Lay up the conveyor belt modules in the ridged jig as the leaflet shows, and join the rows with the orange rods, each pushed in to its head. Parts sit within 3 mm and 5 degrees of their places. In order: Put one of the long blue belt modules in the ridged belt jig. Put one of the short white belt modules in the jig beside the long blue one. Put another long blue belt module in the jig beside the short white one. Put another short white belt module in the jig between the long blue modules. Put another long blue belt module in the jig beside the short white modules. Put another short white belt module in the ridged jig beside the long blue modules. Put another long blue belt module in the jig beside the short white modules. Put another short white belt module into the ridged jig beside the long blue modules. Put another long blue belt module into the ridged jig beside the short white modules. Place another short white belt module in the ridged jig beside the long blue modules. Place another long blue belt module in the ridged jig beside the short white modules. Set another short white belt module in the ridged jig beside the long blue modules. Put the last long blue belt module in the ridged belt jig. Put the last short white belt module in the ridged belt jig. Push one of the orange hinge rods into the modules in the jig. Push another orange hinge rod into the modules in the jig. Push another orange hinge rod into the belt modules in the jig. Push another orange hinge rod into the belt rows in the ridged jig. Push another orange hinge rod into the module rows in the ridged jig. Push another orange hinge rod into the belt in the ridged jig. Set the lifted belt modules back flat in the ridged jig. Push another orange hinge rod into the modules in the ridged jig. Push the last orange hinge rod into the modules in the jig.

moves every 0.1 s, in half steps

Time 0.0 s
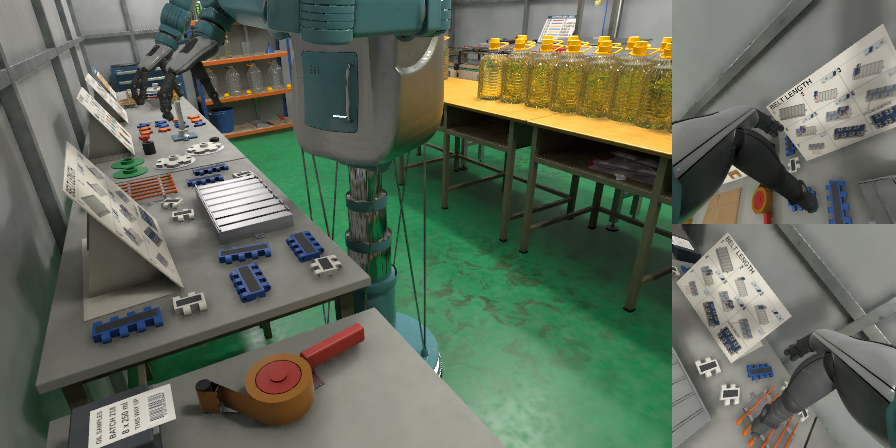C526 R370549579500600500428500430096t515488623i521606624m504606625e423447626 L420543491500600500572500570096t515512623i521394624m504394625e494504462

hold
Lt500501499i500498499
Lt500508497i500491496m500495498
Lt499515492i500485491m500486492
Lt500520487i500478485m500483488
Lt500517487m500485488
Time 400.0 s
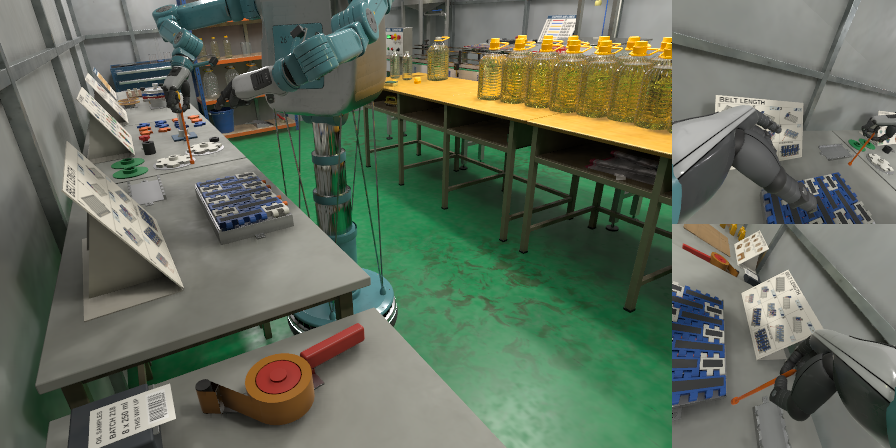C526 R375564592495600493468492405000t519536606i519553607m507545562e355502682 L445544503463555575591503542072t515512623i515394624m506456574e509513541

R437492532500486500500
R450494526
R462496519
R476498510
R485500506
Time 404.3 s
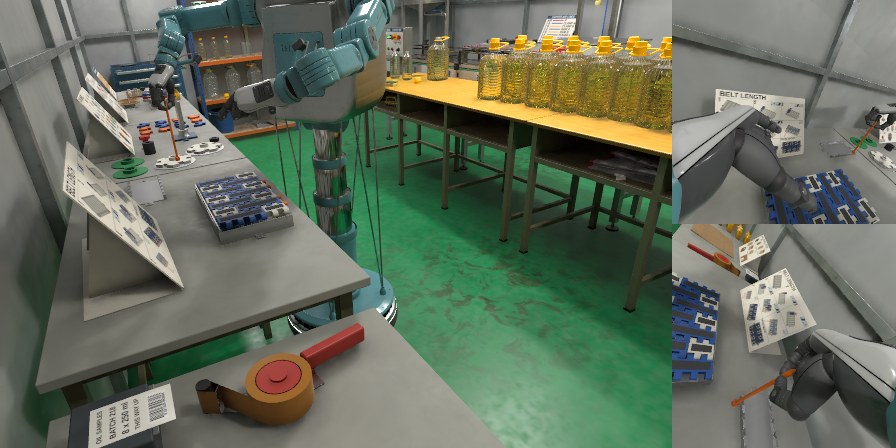C526 R364563598495600493473492404000t519536606i519553608m507545562e355503694 L445551503463555575591503542072t515512623i515394624m506456574e509523541

Re499524503 L500534500e502548499
Re499524503 L500536500e500550500
Re499526503 L500538500e500552500
Re498528501 L500540500e500552500
Re498528501 L500542500e500552500
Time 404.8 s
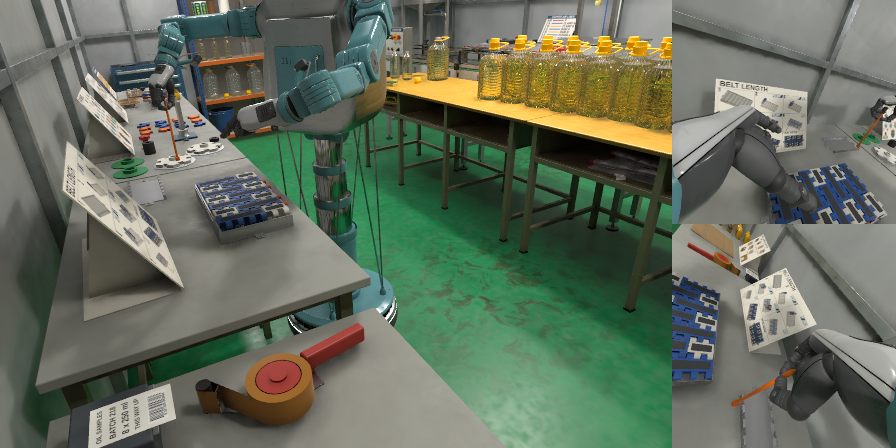C526 R364563598495600493473492404000t519536606i519553608m507545562e355510695 L445561503463555575591503542072t515512623i515394624m506456574e510537541

Re498528501 L500542500e500552500
R500498500e497528499 L500546500e499552498
Re497528499 L500544500e499554498
Re497528499 L500542500e502556499
Re497530497 L500540500e502554499
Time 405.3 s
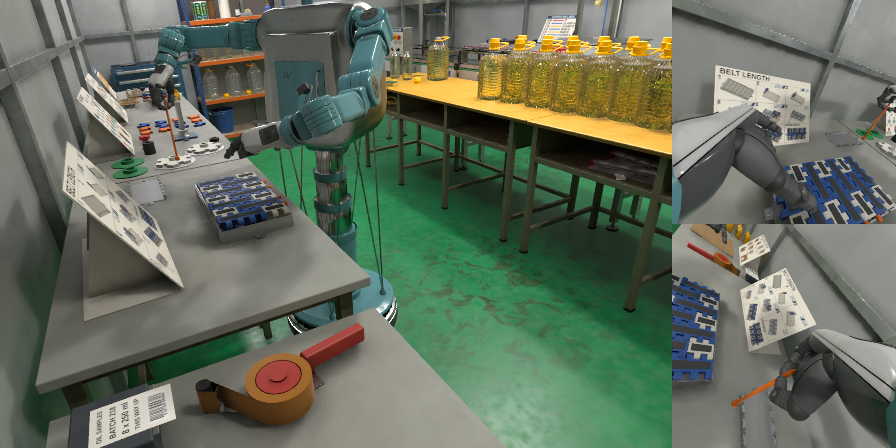C526 R364562598495600493473492404000t519536606i519553608m507545562e354517695 L445572503464555575591503542072t515512623i515394624m506456574e510551541

Re497530497 L500538500e501552497
Re496528495 L500536500e499552498
Re496528495 L500538500e499552498
Re496528495 L500538500e501552497
Re495528493 L500538500e501552497
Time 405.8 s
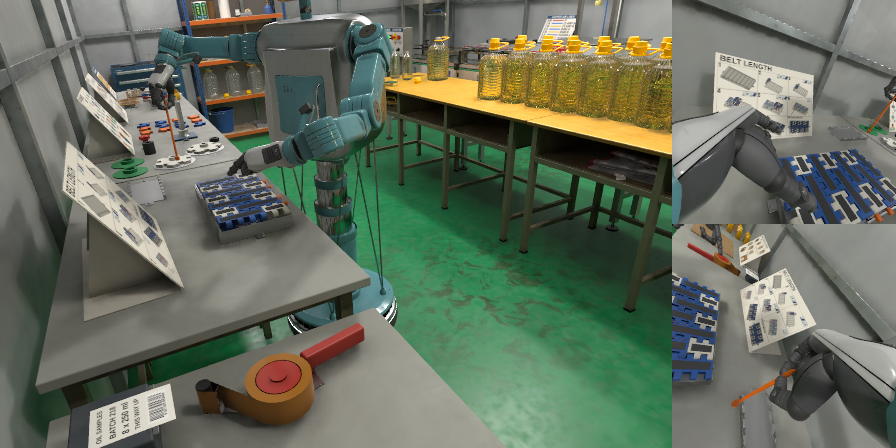C526 R364562598495600493473492404000t519536606i519553608m507545562e353525695 L445582503463555575591503542072t515512623i515394624m506456574e510565541

Re495530493 L500538500e499554498
Re494530492 L500538500e499554498
Re494530492 L498540501e501554497
Re493530490 L500538500e501554497
Re493530490 L500536500e500554496
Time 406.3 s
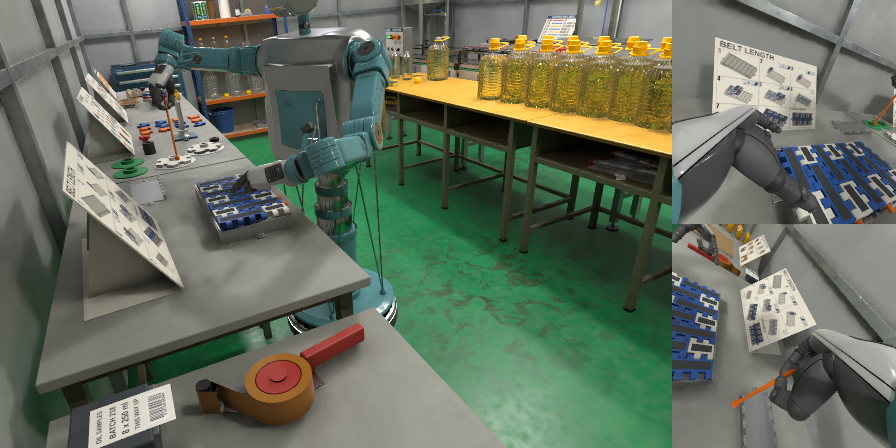C526 R364562598495600493473492404000t519536606i519553608m507545562e352533693 L445593503464555575591503542072t515512623i515394624m506456574e510580541

R499502498e494530487 L500532500e500554496
Re494528487 L500530500e500552496
Re495524489 L500526500e498542496
Re496518491 L500522500e499532498
Re497514493 L501518502e499526498
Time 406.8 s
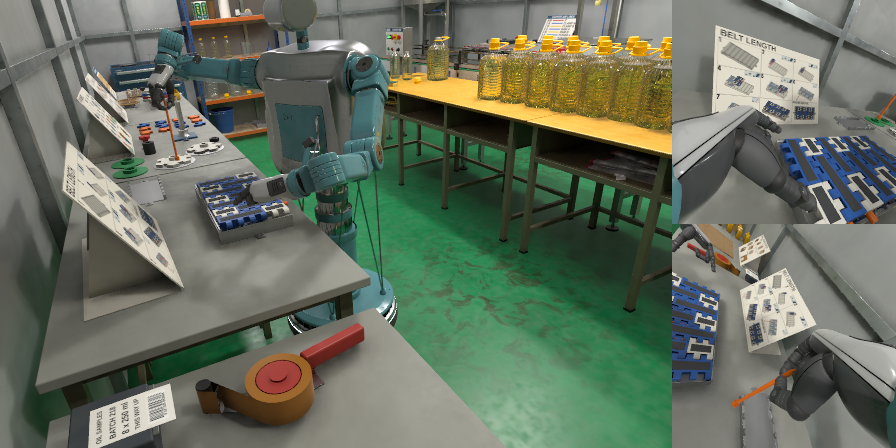C526 R364562598495600493473492404000t519536606i519553608m507545562e350540690 L445601503463555575591503542072t515512623i515394624m506456574e510592540

Re498512494 L501518502e502522499
R500504500e498510496 L500514500e501518497
Re498508496 L500510500e499512498
Le500508500
R500500500 L500502500
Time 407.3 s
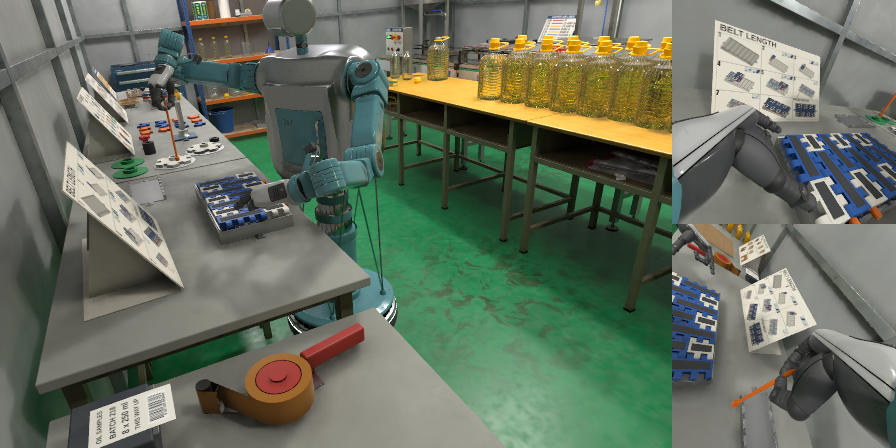C526 R364563598495600493473492404000t519536606i519553608m507545562e350543689 L445604503463555575591504542072t515512623i515394624m506456574e510596540

hold
Rt500503499i501496497
hold
hold
hold
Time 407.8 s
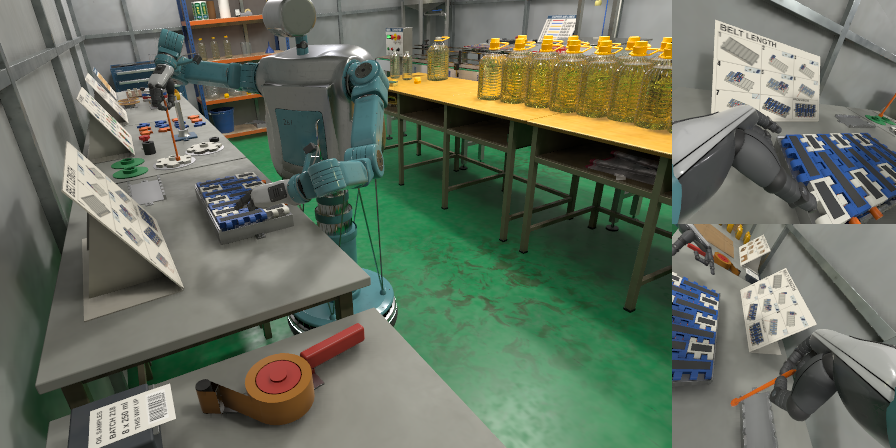C526 R364563598495600493473492404000t518536606i519553608m507545562e350543689 L445604503463555575591504542072t515512623i515394624m506456574e510596539

hold
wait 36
L498508501
L497518503
L493530505504500498500
L490538507505500496500
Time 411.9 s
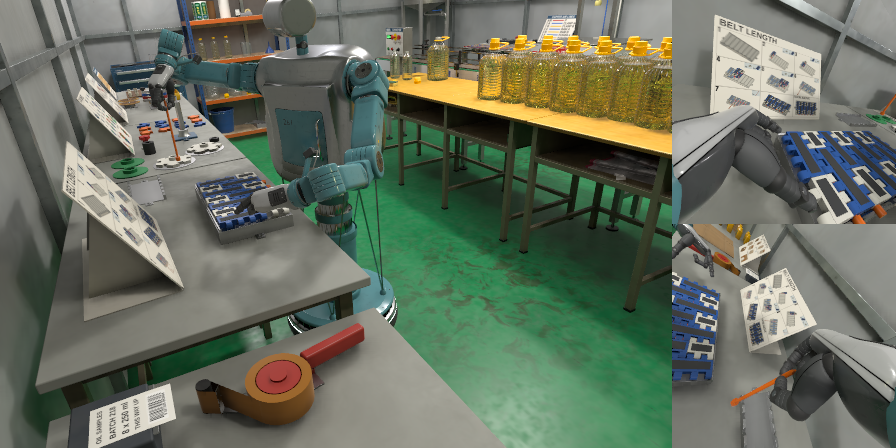C526 R364563598495600493473492404000t518536606i519553608m507545562e350543689 L444608503464554576591503542072t515512623i515394624m506456574e510597540

L488540512
L487534516504502498500
L491522515
L494512511
L495506509
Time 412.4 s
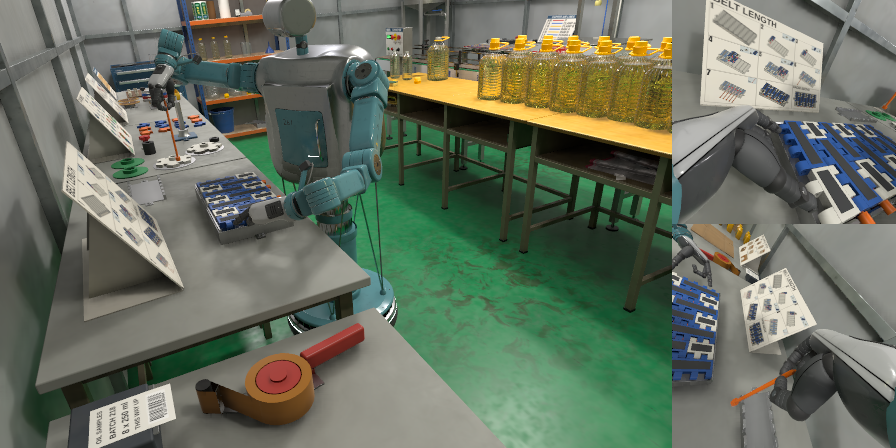C526 R364563598495600493473492404000t518536606i519553608m507545562e350543689 L442615507465553578591500541072t515512623i515394624m506456574e509600543

hold
hold
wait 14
L499502503
hold
L498502505
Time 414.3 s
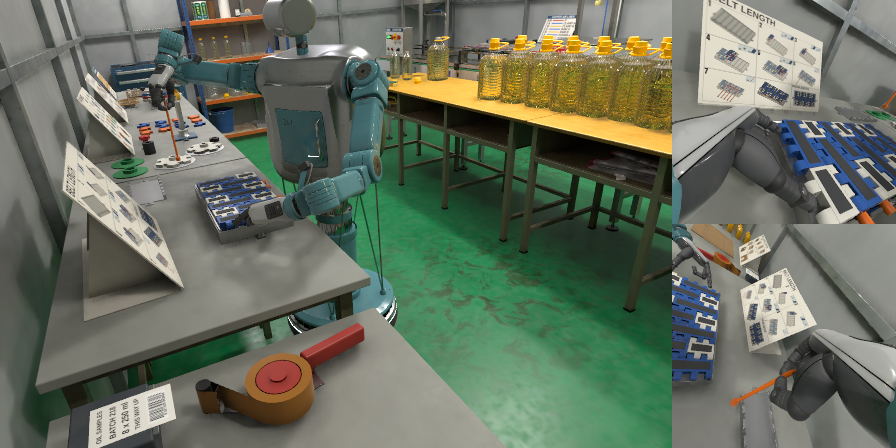C526 R364563598495600493473492404000t518536606i519553608m507545562e350543689 L441616508465553578591500541072t515512623i515394624m506456574e509601543

L498502505
L496504506
L498504505500498500500
L498504505
L498504505
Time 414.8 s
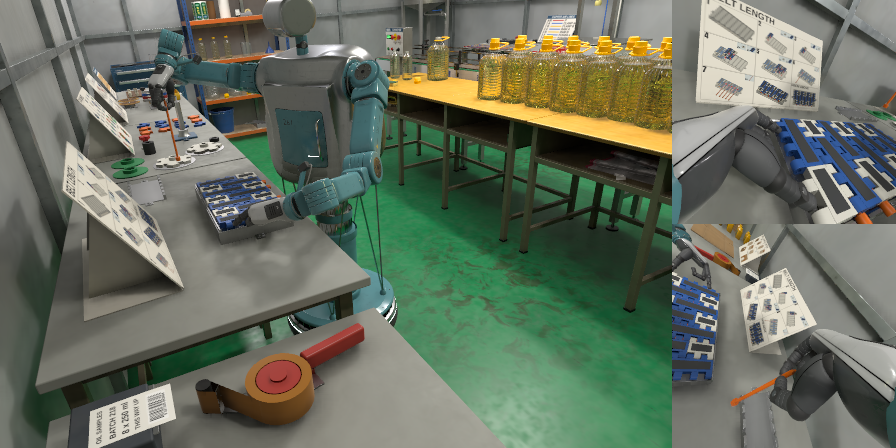C526 R364563598495600493473492404000t518536606i519553608m507545562e350543689 L441616509465553577591500542072t515512623i515394624m506456574e509603545

L498504505
L498504505
L497502503
L496504506499500498500
hold
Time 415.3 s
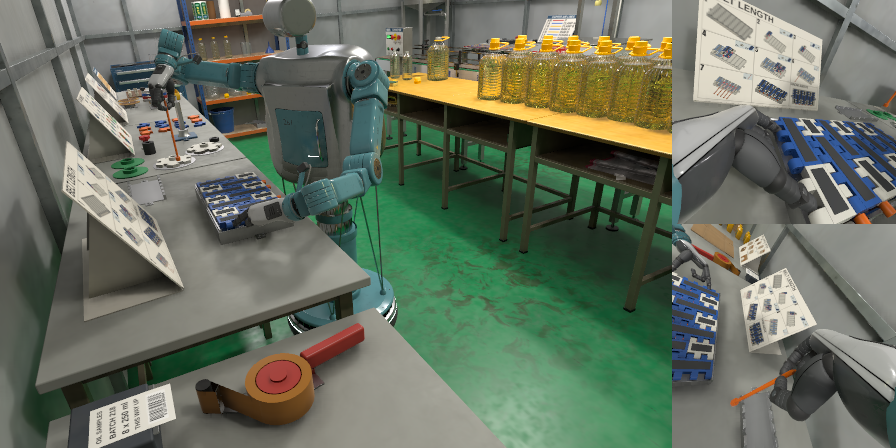C526 R364563598495600493473492404000t518536606i519553608m507545562e350543689 L440617510465553577591500542073t515513623i515394623m506456574e509604546

hold
Lt500498500
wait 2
Li500501500
hold
Lt500498501i500502501
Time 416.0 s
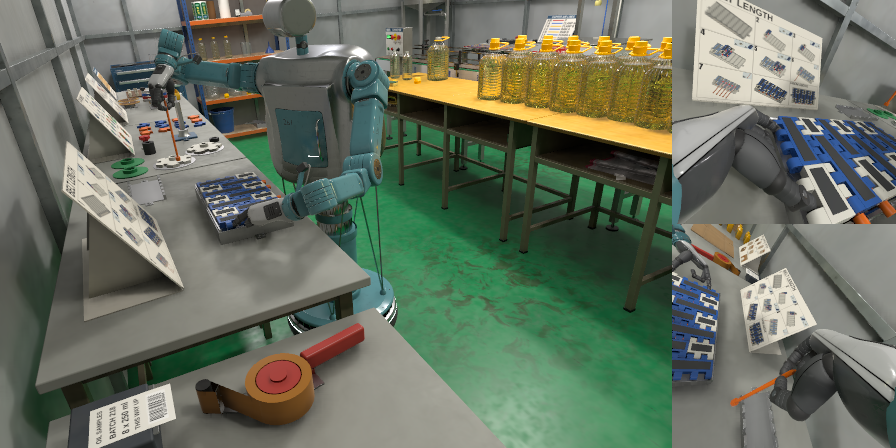C526 R364563598495600493473492404000t518536606i519553608m507545562e350543689 L440618511465553577591500542072t515512622i515394623m506456574e509604546

Lt501497501
Lt501490504i500509503
Lt500486504i500514504m500500499
Lt500480503i500520504m500500497
Lt500473503i500526504
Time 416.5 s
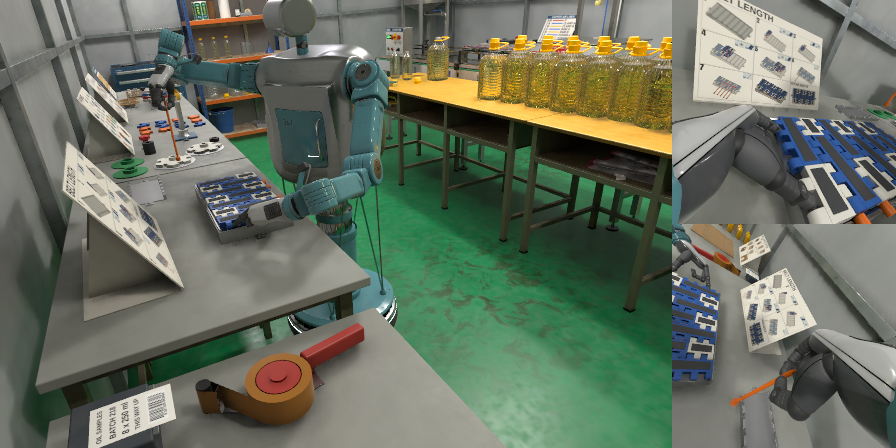C526 R364563598495600493473492404000t518536606i519553608m507545562e350543689 L440617510465553577591500542070t515511623i515396624m506456573e509604546

Lm500500497
Lm500500497
Lm500500497
Lm500500497
Li501524504m500500497
Lm500500497
Lm500500497
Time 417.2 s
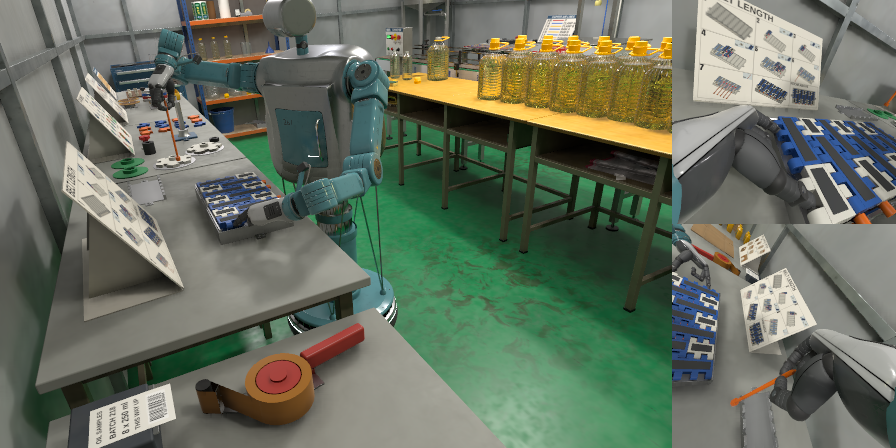C526 R364563598495600493473492404000t518536606i519553608m507545562e350543689 L440617510465553577591500542069t515510623i515397624m506456567e509604546

Lt500474503m500500497
hold
Lm500499498
hold
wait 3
Rt500504498i501497498
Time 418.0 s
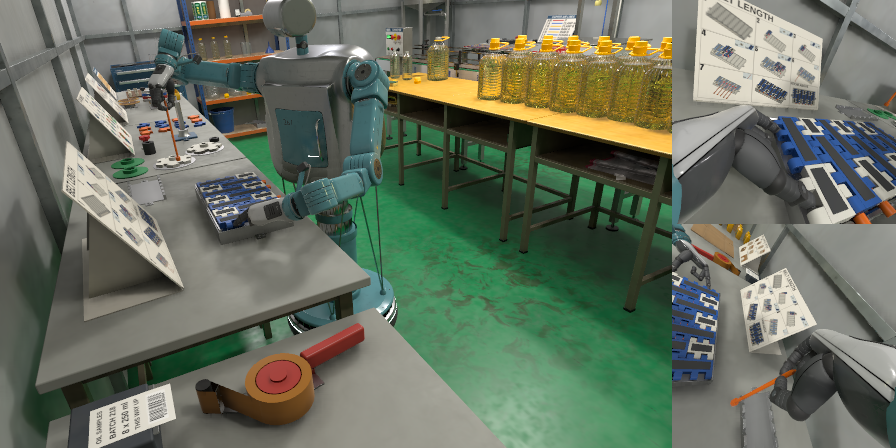C526 R364563598495600493473492404000t518536606i519553608m507545562e350543689 L440617510465553577591500542069t515510623i515396624m506455563e509604546

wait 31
Lt499474503
hold
hold
Lt500474503
hold
hold
hold
hold
hold
hold
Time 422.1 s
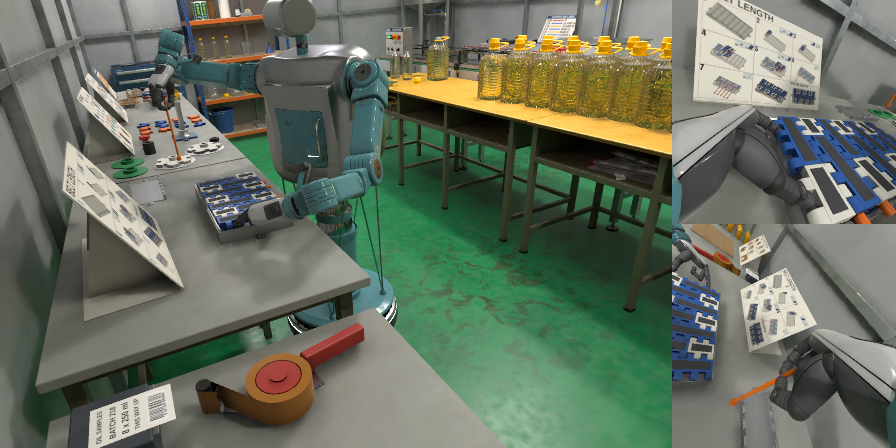C526 R364563598495600493473492404000t518536606i520553608m507545562e350543689 L440617510465553577591499542069t514510623i515396624m506455563e509604546

Rt502504499i500496498
hold
hold
hold
hold
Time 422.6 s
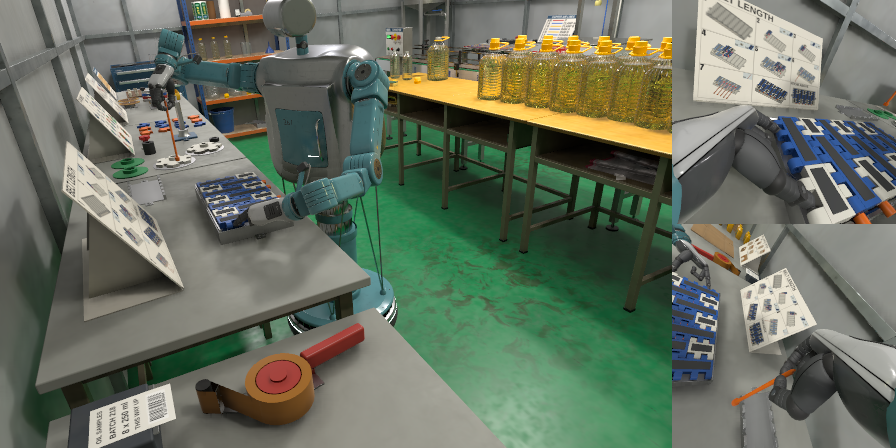C526 R364563598495600493473492404000t519536606i519553608m507545562e350543689 L440617510465553577591499542069t514510623i515396624m506455563e509604546

hold
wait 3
L497498503496502500500
L498494505490502498500
L496490506484502494500
L496488506479500492500
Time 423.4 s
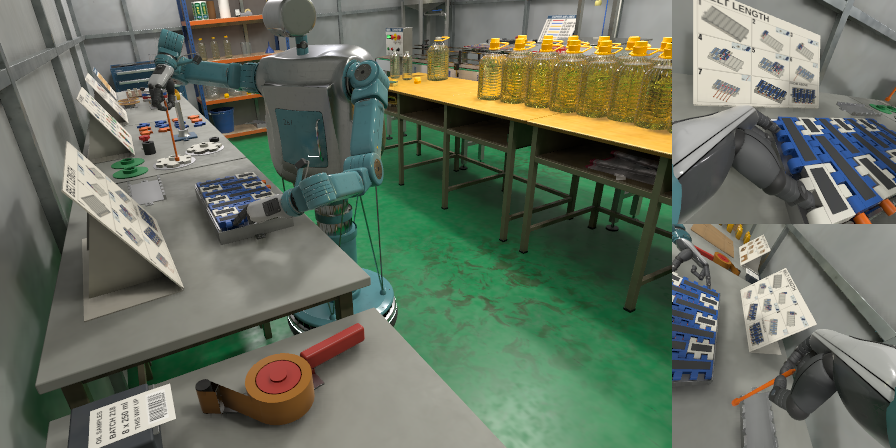C526 R364563598495600493473492404000t519536606i519553608m507545562e350543689 L440616511467559574591500541069t514510623i514396624m506455563e510604546

L497484508474500490500t501474503
L496480511470500487500
L494478511468502486500i502525504
L494480511468502486500
Rt500504498 L493480514468500486500
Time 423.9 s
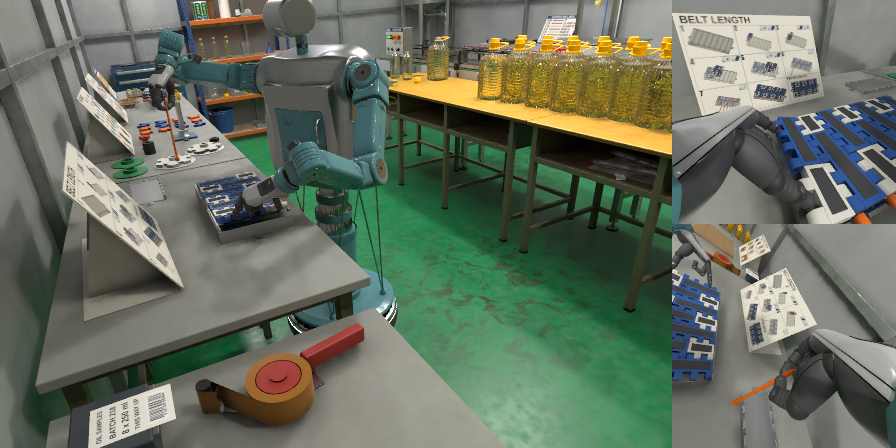C526 R364563598495600493473492404000t519536606i519553608m507545562e350543689 L440613512474578557591500541069t514510623i514396624m506455563e512605546

L494482516468500486500
L492482517466502487500t502474503
L492484517466502487500
L491486519467500484500
L491488519467500484500
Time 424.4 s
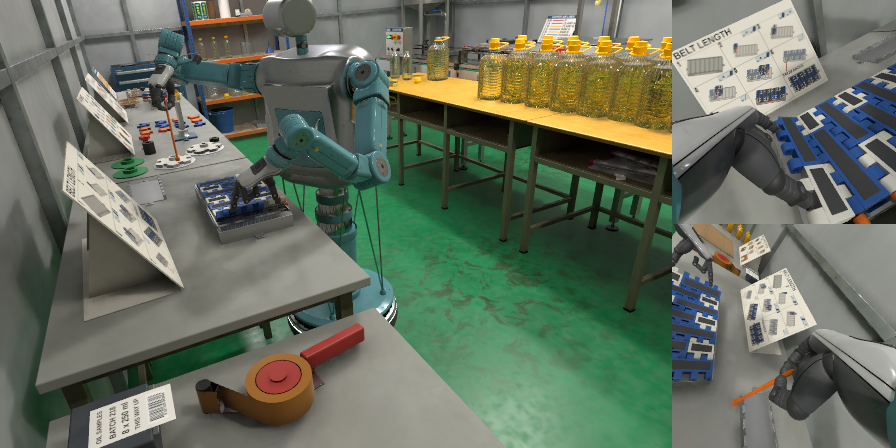C526 R364563598495600493473492404000t519536606i519553608m507545562e350543689 L438609514486594530591501541069t514510623i515397624m506455563e514604545

L492488521468502486500
L490490522468502486500
L490492522467500484500
L490494522468500486500
L491490519473502488500t503474503i501524504
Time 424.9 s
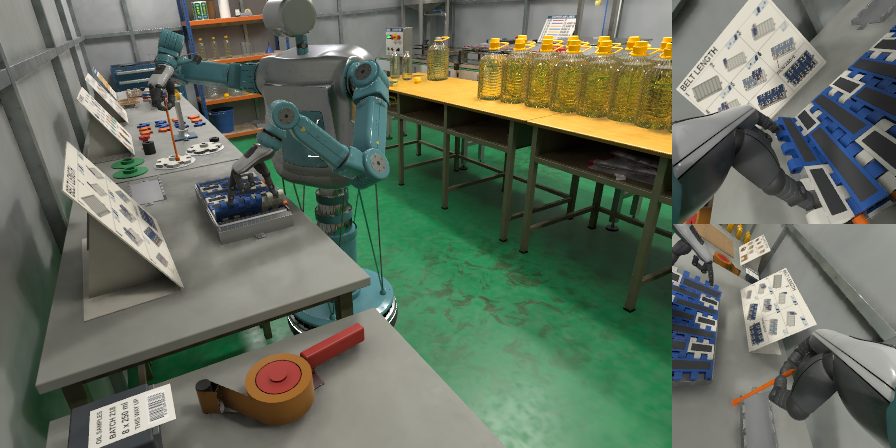C526 R364563598495600493473492404000t519536606i519553608m507545562e350543689 L437605518501600497591501541069t513510623i515397624m506455563e512602544

L494486516478502490500
L495482513483500492500
L496478511487500495500t500475503
L496478511489500496500
Rt499503498 L494480511492500497500
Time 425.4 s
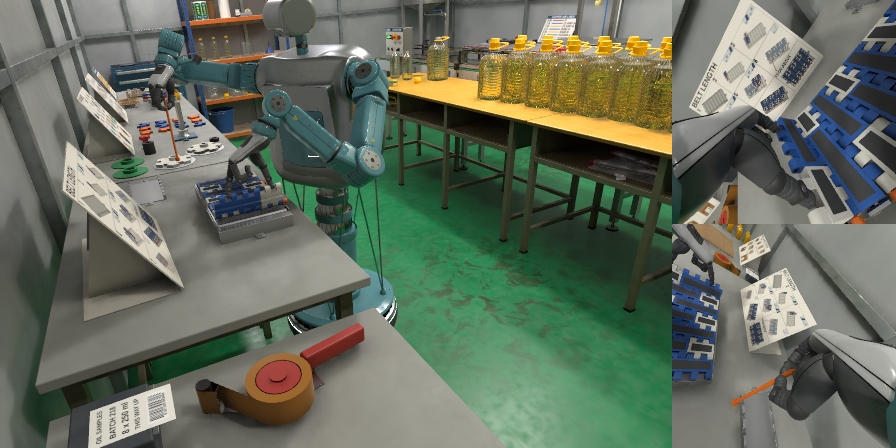C526 R364563598495600493473492404000t519536606i519553608m507545562e350543689 L436601521508598482591500541069t516509623i516397624m506455563e509599542

L496488506495500498500
L499494503
hold
hold
hold
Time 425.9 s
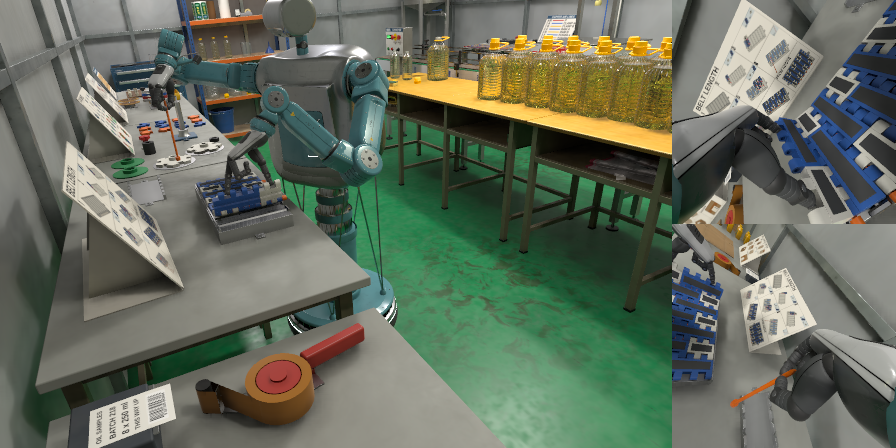C526 R364563598495600493473492404000t518536606i519553608m507545562e350543689 L435599522509597480591500541069t516509623i516397624m506455563e508599542

hold
hold
hold
hold
hold
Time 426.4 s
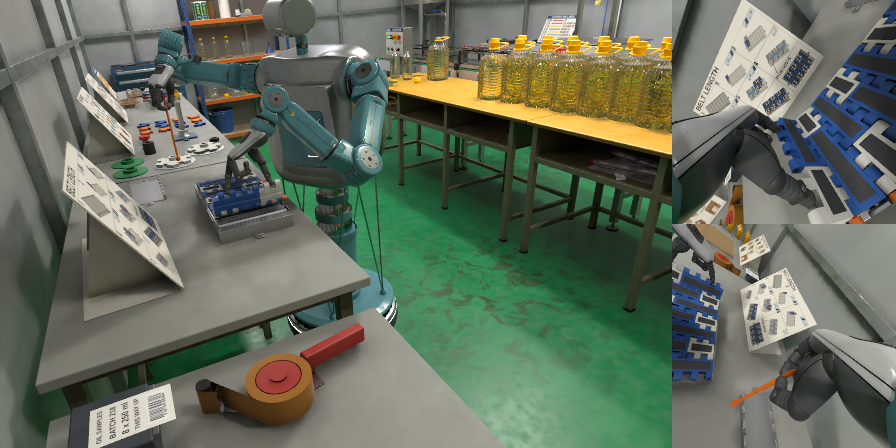C526 R364563598495600493473492404000t518536606i519553608m507545562e350543689 L435599522509598480591501541068t516509623i516397624m506455563e508599542

hold
hold
hold
hold
hold
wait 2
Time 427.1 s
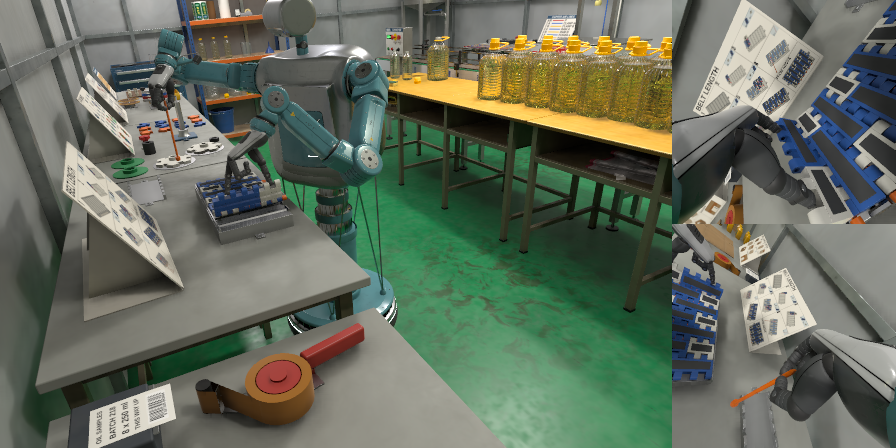C526 R364563598495600493473492404000t518536606i519553608m507545562e350543689 L435600522509598480591501541068t516509623i516397624m506455563e508599542

hold
hold
hold
hold
hold
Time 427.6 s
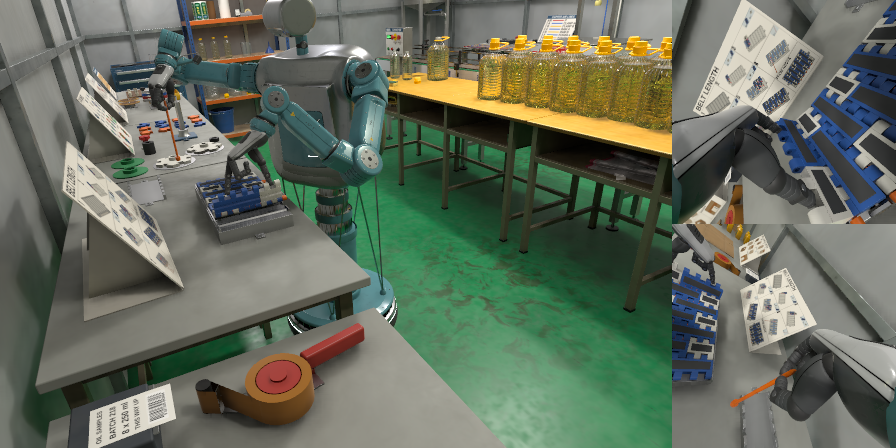C526 R364563598495600493473492404000t518536606i519553608m507545562e350543689 L435599522509598480591501541066t516507624i516398625m506455563e508599542

hold
Lt500486500i500513500
Lt501483497i501517496
Lt500483498i499484497m500501511
Lt500492499i499485498
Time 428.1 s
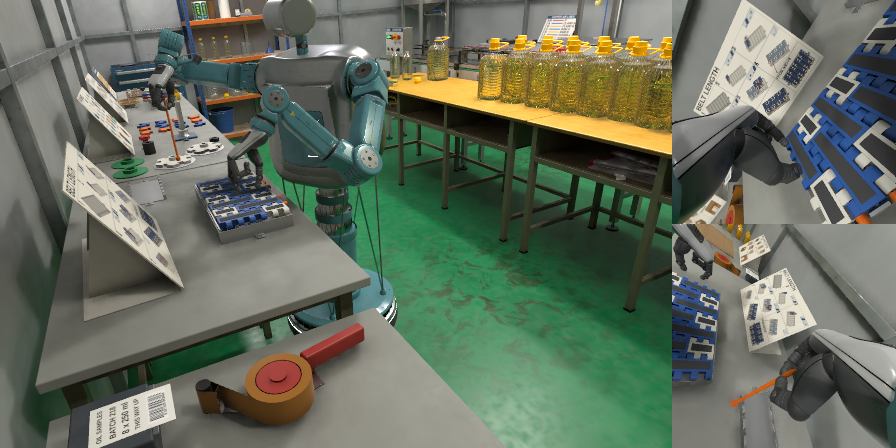C526 R364563598495600493473492404000t518536606i519553608m507545562e350543689 L435599522509598480591500541020t516473624i516419626m506456568e508599542

Lt499497500i499489499
Lt500498500i500501499
L498496501t500496500i500505500m500500501
L499490503497500499500t500496500i500506500
L496486506494500496500
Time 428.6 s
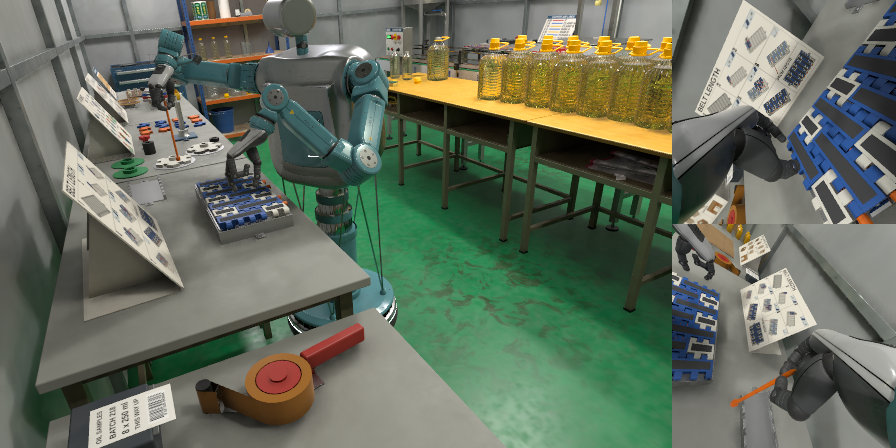C526 R364563598495600493473492404000t518536606i519553608m507545562e350543689 L435598522509597478591500541017t516469625i515418625m506456574e507598541

L494484511492500497500t500497500i500505500
L492484517491500495500t500497500i500505500
L492484521491500495500t500497500i500505500
L490484522489500496500t500496500i500505500
L490486522489500496500i500505500
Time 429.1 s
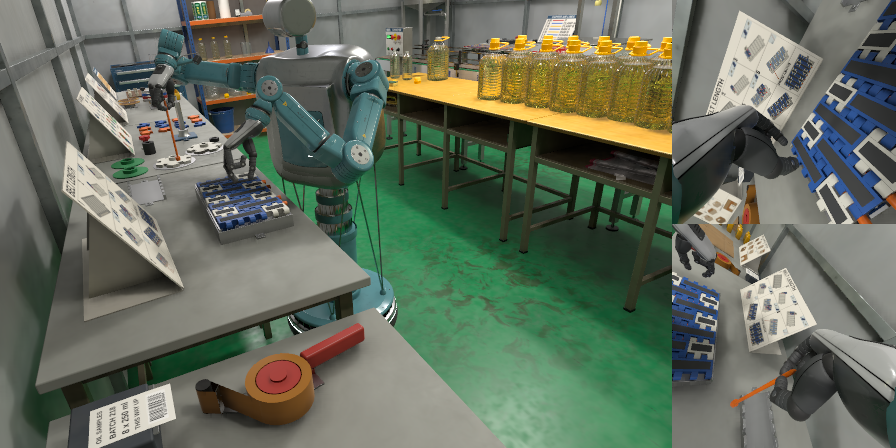C526 R364563598495600493473492404000t518536606i519553608m507545562e350543689 L433594527513594470591501541009t516464625i515425625m506456574e502595541

L490486522491500495500t500496500i500505500
L491484519494500496500t500496500i500505500
L492478517495500498500t499496500i499505500
L493474514495500498500t499496500i499505500e485470487
L493472514t500496500i500505500e495454474
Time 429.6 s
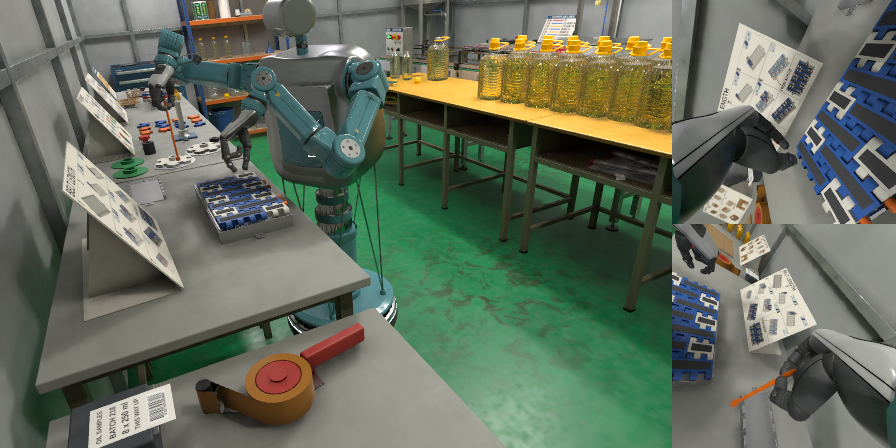C526 R364563598495600493473492404000t518536606i519553608m507545562e350543689 L431588531516592464591500541000t515459625i515432625m506456574e497591540

L494474516497500499500t500497500i500505500e498446470
L493476518499500498500i500505500e496446476
L491476519499500498500i500505500e494448481
L490478522497500499500i501506500e492452486
L489482524i501506500e489456490
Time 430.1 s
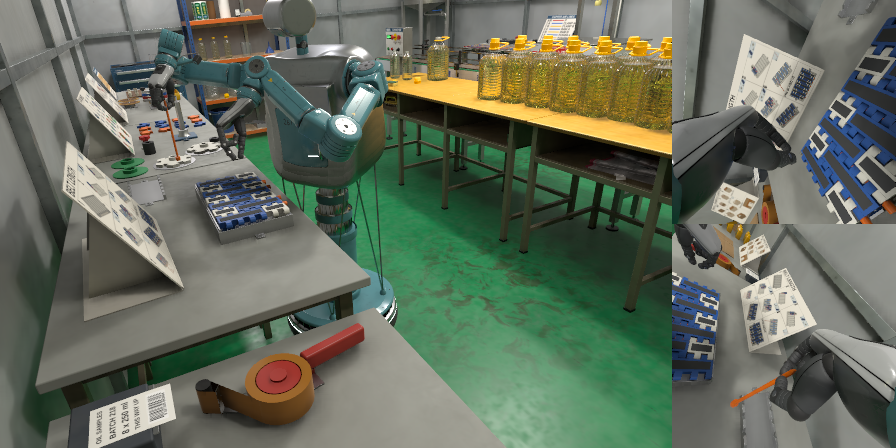C526 R364563598495600493473492404000t518536606i519553608m507545562e350542689 L428582536517591462591500541000t515457625i516440626m506456574e495577534

L489486524i501506500e488460492
L488488523500500500500i501506500e487464495
L490490522497500499500i501506500e486468497
L491492519i500506499e487474499
L493496518t501492497i501509497m500500499e489478500
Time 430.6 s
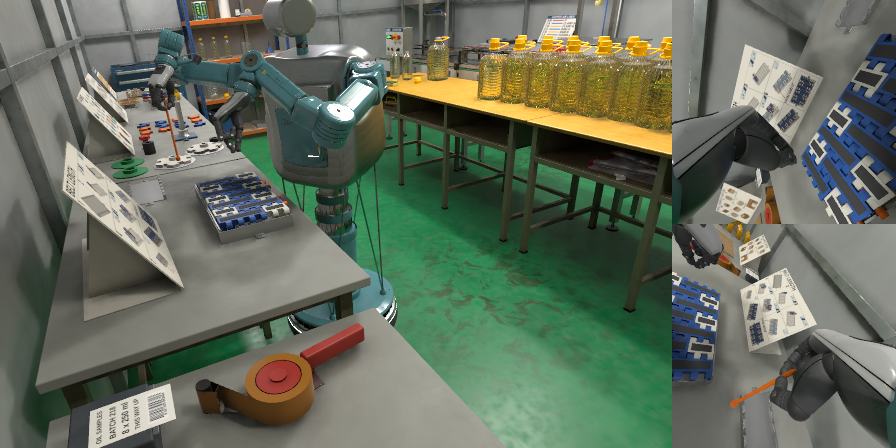C526 R364563598495600493473492404000t518536606i519553608m507545562e350543689 L426579542518590461591500541000t515458625i516446626m506456574e492568532

L492498517t501492497m500500497e489482500
L494494511500500500500t501495498i501504498e493482499
L498492505m500500497e497480499
L500486500i500503499m500500497e503478497
L501484497t500496498i500503499m500500497e503476497
